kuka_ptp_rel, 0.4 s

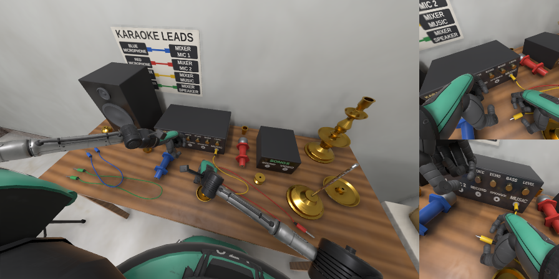R joints 27 9 -70 90 -7 -58 89, 393 158 3, 1 45 -89, 100 -4 -1, 17, tips 17 25 107, 17 69 108, 6 43 74, -10 40 66, -22 40 59. L joints 54 81 -81 117 60 -22 52, 431 228 110, -3 -45 -89, -100 7 0, 17, tips 17 -25 106, 17 -69 108, 6 -43 74, -10 -40 66, -21 -39 59. Torso joints 319. Base. Head 14 45. Camera 102 20 594, 65 17 -74, 24 -97 -1

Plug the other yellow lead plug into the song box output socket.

R: PTP_REL {A1 -0.36, A2 -0.43, A3 -0.08, A4 -1.81, A5 -0.67, A6 1.48, A7 0.38}
L: PTP_REL {A1 0.02, A2 -0.03, A3 -0.02, A4 -0.09, A5 0.15, A6 0.02, A7 -0.15}
L: GRIP(16.5)
